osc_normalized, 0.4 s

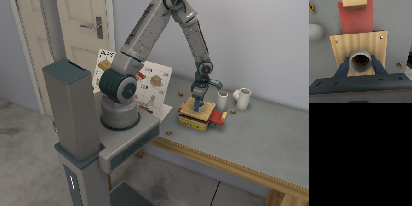R 462 -126 93, 0 0 -100, -97 -26 0, 57. Base. Camera -551 -699 944, 61 52 -59, 66 -75 2

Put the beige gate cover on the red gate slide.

[-0.001, 0.001, -0.039, 0.000, 0.000, 0.000, 0.16, 0.000, 0.000, 0.000]
